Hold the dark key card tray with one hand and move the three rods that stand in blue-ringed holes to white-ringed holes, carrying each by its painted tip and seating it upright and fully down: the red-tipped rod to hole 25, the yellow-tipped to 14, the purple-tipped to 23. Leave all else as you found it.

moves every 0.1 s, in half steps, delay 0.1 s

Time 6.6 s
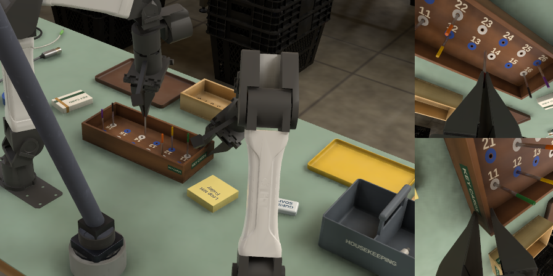C533 R511715562464587534425451545018 L472697574506598520402502520002

L440512514503500495500
L460516506
L481516502503500497500
L494514501
L500510500
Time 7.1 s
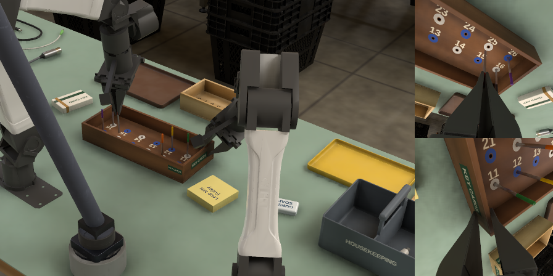C533 R511715562464587534425451545018 L458701578508597522402504520002

L502506500
hold
hold
hold
hold
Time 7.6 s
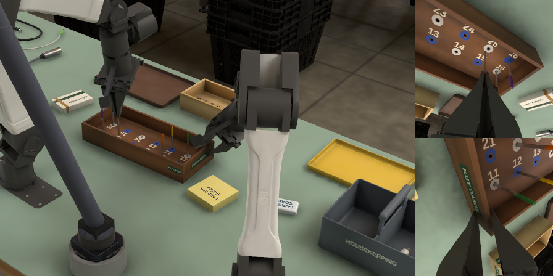C533 R511715562464587534425451545018 L459702578509597522402504520002

hold
L497504503502512500500
L497504505503520503500
L497504503
L500506502500506500500
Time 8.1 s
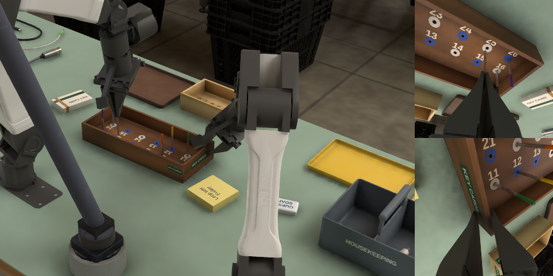C533 R511715562464587534425451545018 L458702579509597523404503527002

hold
hold
hold
hold
hold
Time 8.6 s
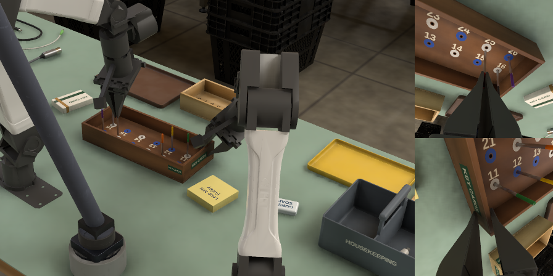C533 R511715562464587534425451545018 L458702579510597523404503529002

L500506500500498502500
L500508500498496502500
L500510500
L502510498497500503500
L500512500497500505500
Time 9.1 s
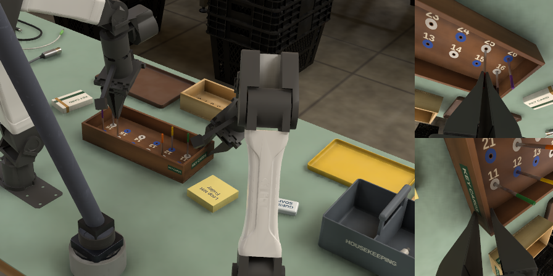C533 R511715562464587534425451545018 L458703579509597522404502528002

L498512498495500505500
hold
L500504498
hold
hold
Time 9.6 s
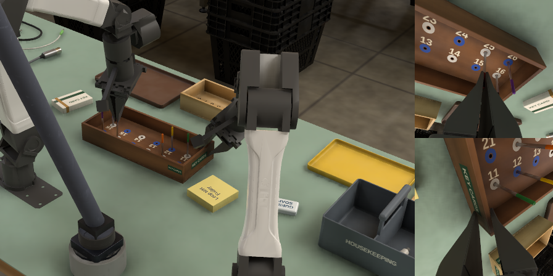C533 R511715562464587534425451545018 L458705579506598520404501528003

hold
L500504498498494498500
L500508498499490496500
L500510498499488496500
L500508498499490496500
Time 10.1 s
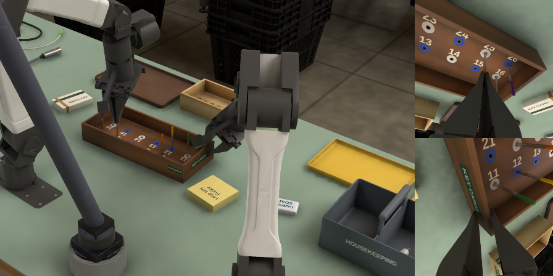C533 R511715562464587534425451545018 L458706579507598520403502524003

hold
L500504498500496498500
hold
hold
hold
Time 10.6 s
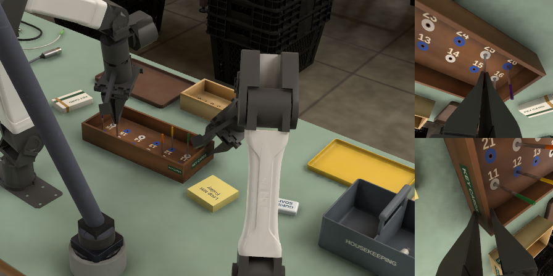C533 R511715562464587534425451545018 L458706579507598521402503520003

L502504498498498500515
hold
hold
hold
L504488499500500498500
L506464499
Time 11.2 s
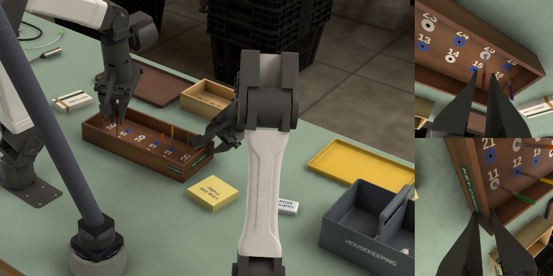C533 R511715562464587534425451545018 L458707579507598521402503520018

L519448496500502498500
L541452490502506500500
L561468482502510502500
L577486475500512502500
L582498470500514502500
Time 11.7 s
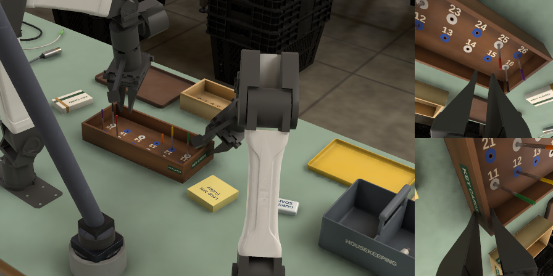C533 R511715562464587534425451545018 L465698577508597521403502524018

L584504469500514502500
L580508472500512502500
L575512475500510500500
L553512481500508500500
L529508490
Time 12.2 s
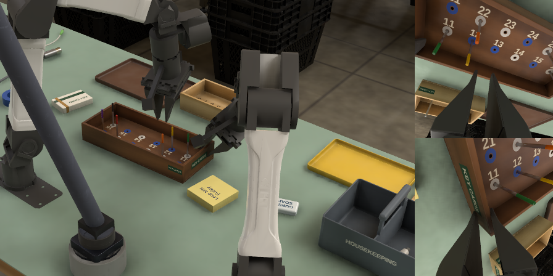C533 R511715562464587534425451545018 L487699569510598520406502535018

hold
L506500501
hold
hold
hold
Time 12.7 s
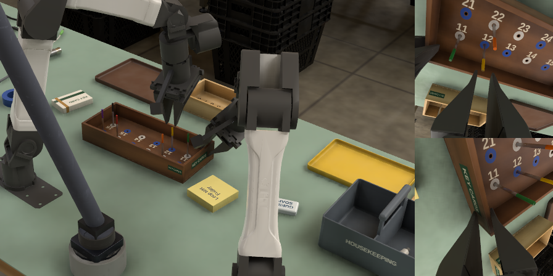C533 R511715562464587534425451545018 L489700569510598519407502536018

L502514498500502502500
L503528497
L501536496
L498534498
L500524500
L500516500
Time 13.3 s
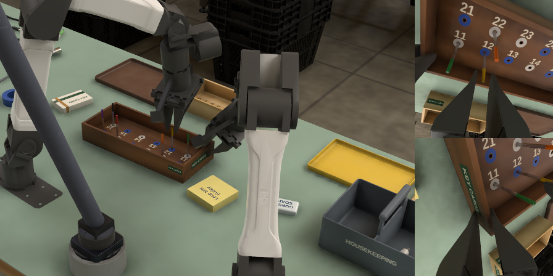C533 R511715562464587534425451545018 L489705568510598519407502537018

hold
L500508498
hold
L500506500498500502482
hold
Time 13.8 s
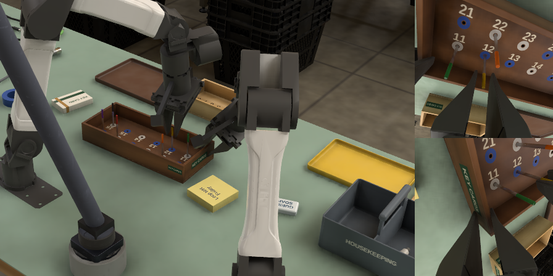C533 R511715562464587534425451545018 L489706568510598519407502537018

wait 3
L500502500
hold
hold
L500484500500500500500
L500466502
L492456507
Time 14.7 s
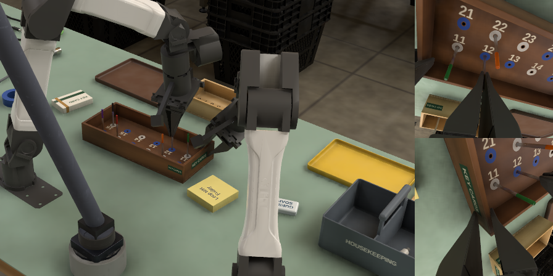C533 R511715562464587534425451545018 L489706568509598519407502537003

L483454515500500498500
L463466529
L447482540501500496500
L435496546
R506510493 L436504542501500496500
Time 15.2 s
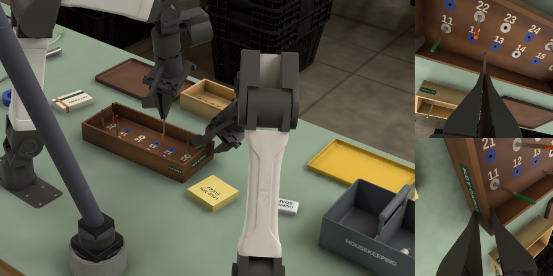C533 R511715562464587534425451545018 L481698575510598519407502537003

L455508529
L472512517503500497500
L488514510
L496512501
L500506500
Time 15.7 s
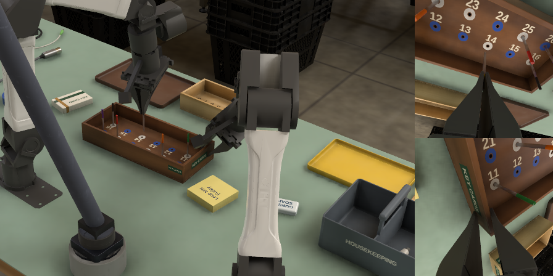C533 R511715562464587534425451545018 L472701580511597520407503536003

L500504502
hold
hold
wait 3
L498502500
L498504500498498500500
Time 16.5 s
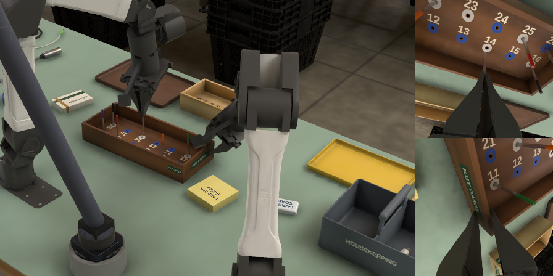C533 R511715562464587534425451545018 L472702580511597520407503536003

L498504500
L498504500
hold
L500504498
hold
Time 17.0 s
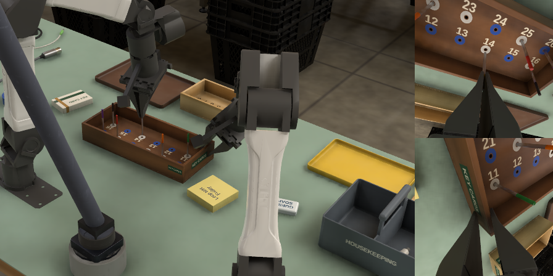C533 R511715562464587534425451545018 L471703580511597520407503536003

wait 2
L500504498498496500500
L502508498498494502500
L502510498
L500510500497498503500
L500510500
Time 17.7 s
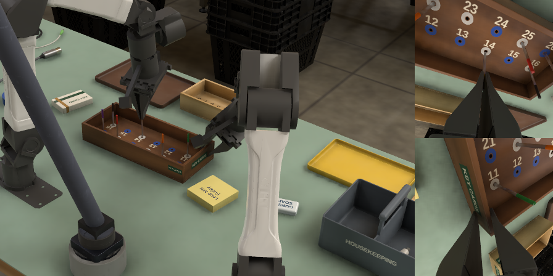C533 R511715562464587534425451545018 L472704580510598519406503534003

L498512500497498503500
hold
hold
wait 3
L500506500500502500500
L500508500500504498500
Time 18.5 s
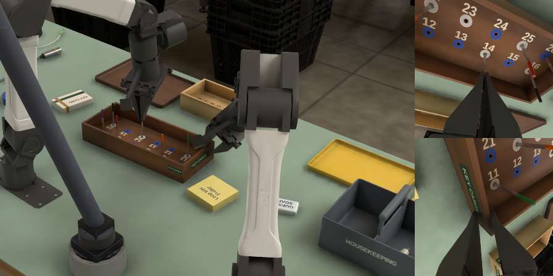C533 R511715562464587534425451545018 L472705580508598518406502533003

L498512500501506496500
L498510500503506497500
L498504500
L498504500
hold
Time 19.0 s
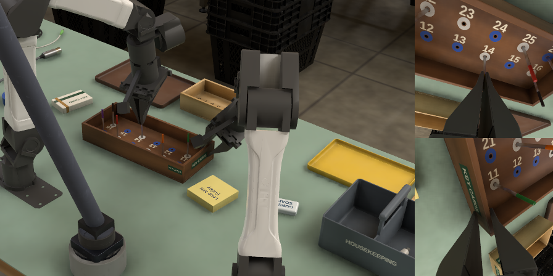C533 R511715562464587534425451545018 L471707580511598519407503537003

hold
hold
L498504500500502500515
hold
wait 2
L498490500
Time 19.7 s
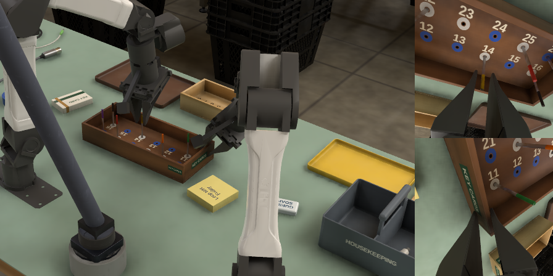C533 R511715562464587534425451545018 L471707580511598519407503537018

L497464503500500498500
L485446505
L465448509500500498500
L443466510
L425486515
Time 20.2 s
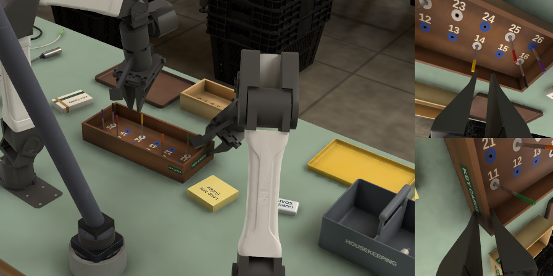C533 R511715562464587534425451545018 L465698582511598519407503536018

L419502516
L423512514502502500500
L445512511
L472508504
hold
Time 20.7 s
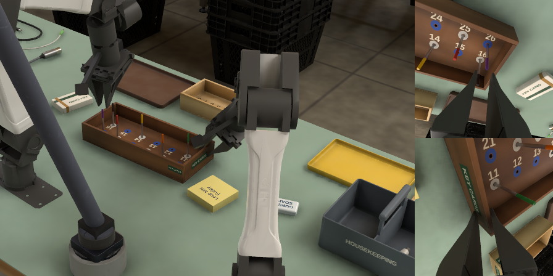C533 R511715562464587534425451545018 L450699585510597520407502537018

hold
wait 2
L500514498498500498500
L500528498
L499532496
L500528498500500500500
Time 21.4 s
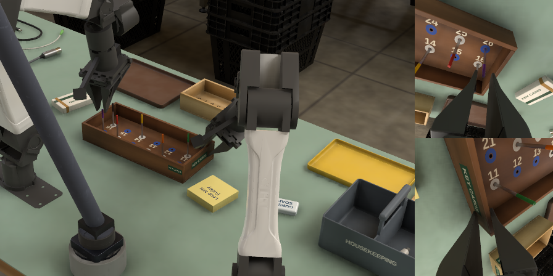C533 R511715562464587534425451545018 L449704584511597520407503537018

L500522500
L502514500
hold
L500504500
L500504500498500500482
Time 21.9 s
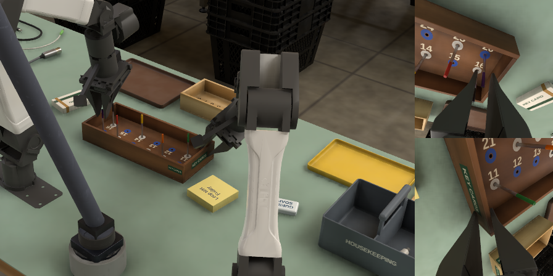C533 R511715562464587534425451545018 L449706584511597520407503537018

hold
hold
hold
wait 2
L500484500500500500500
L502466500
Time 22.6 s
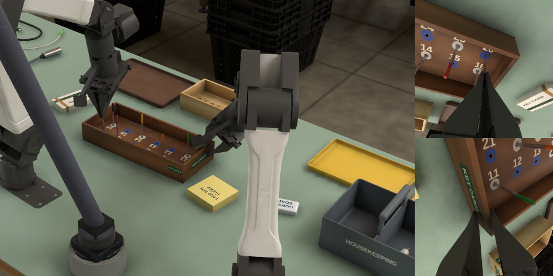C533 R511715562464587534425451545018 L449706584511598519407503537003

L510456500
L525458499
L549470492500500500500
L569486482500500502500
L577496465
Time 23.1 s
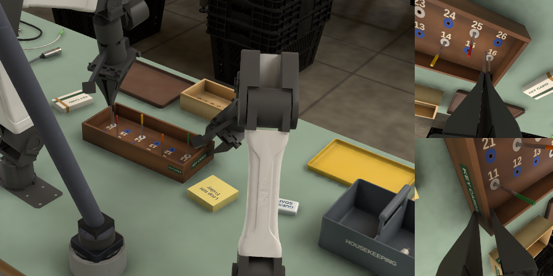C533 R511715562464587534425451545018 L456698583511597519407503537003

L575500453
L567500443
L556502440
L539508451502498498500
L526514467503498495500
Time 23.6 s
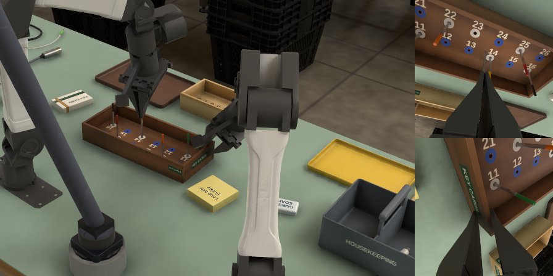C533 R511715562464587534425451545018 L473698571511598519407503537003

L512516482
L504514493
L500510498
L502506500
hold
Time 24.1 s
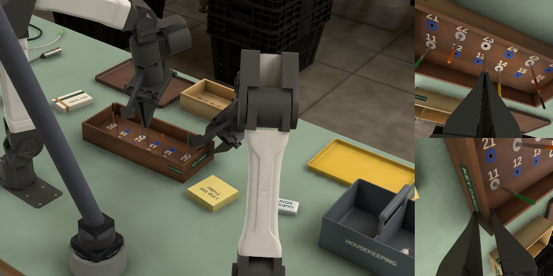C533 R511715562464587534425451545018 L475702567513597520407505536003

hold
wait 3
L502504498500492500500
L502504498498484498500
L502506498
L500506498498494500500
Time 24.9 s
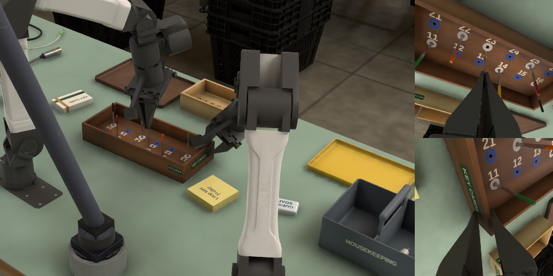C533 R511715562464587534425451545018 L476702567512597520405506531003

L498504500
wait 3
L500502500500500500500
hold
hold
L500502500500500500500
L498504500500502502500
L498506500
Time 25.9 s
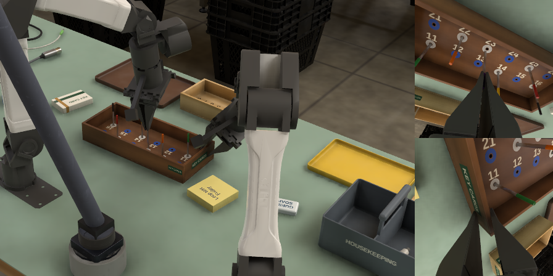C533 R511715562464587534425451545018 L475702567512597519405506530003

hold
hold
L498504500
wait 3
L500506500
L500510498499500504500
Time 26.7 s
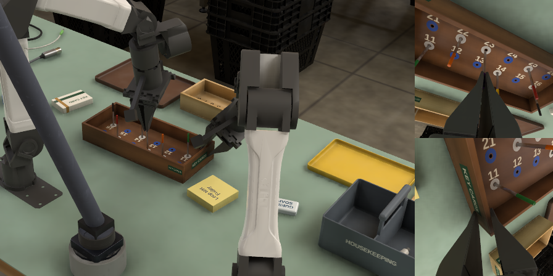C533 R511715562464587534425451545018 L475703567511597519405505530003

L498512498497500505500
L498514500497500505500
hold
hold
L497502497
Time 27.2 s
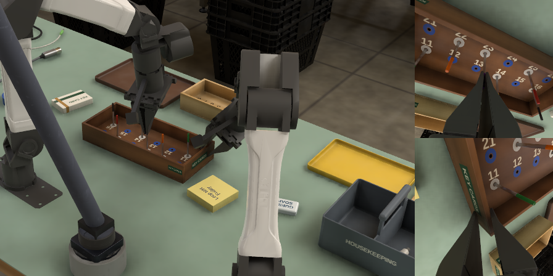C533 R511715562464587534425451545018 L475705567509598518405503530003

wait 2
L498506498500506502500
L501510496502510502500
L500512498502512502500
L500512498502510500500
L500510498500508500500
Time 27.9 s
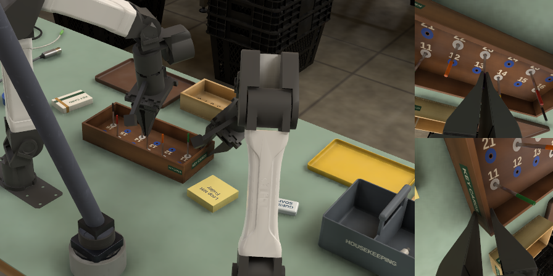C533 R511715562464587534425451545018 L475706566510598518406502535003

hold
hold
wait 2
L500508498500500500515
hold
hold
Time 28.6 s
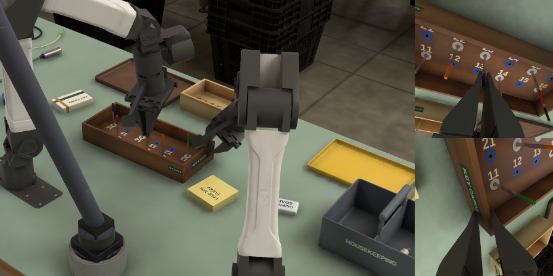C533 R511715562464587534425451545018 L475707566510598519407503537017

hold
R506510493496500499516 L498488500
L498460502
L488436499500502498506
L474430499
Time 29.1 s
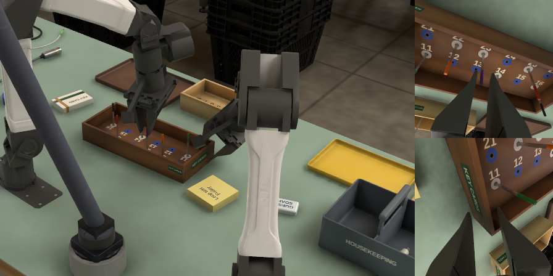C533 R511715562464587534425452545034 L474703566509598518407502537018

R503490495 L450438495500500498522
R505456497500500498500 L430448491
R508426491504500499503 L419456489500500500530
R512410480506500501500 L413462488
R518410463503500503515 L429474489
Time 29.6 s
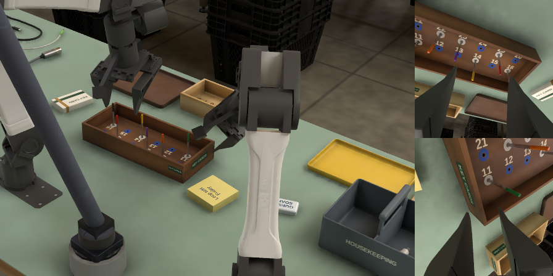C533 R512707560464587534425452545037 L460689565511598519407503537075

R524418444 L461488492
R529426431502500502523 L487498495
R531436421
R525452432
R511476459
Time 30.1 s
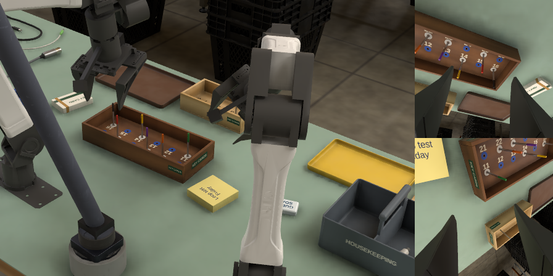C533 R519690545463586536426450545075 L453686564510598519407503537075

hold
hold
hold
hold
hold
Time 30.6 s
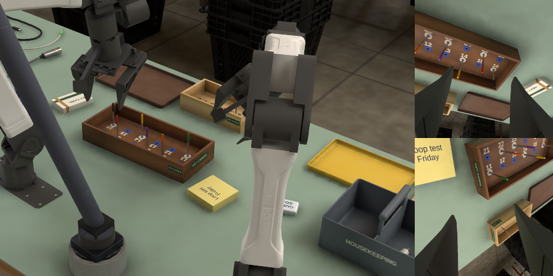C533 R519688543463586536426450545075 L453686564510598519407503537075

hold
hold
hold
hold
hold
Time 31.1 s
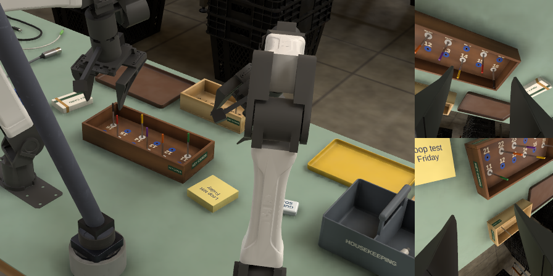C533 R519688543463586536426450545075 L453686564510598519407503537075

done
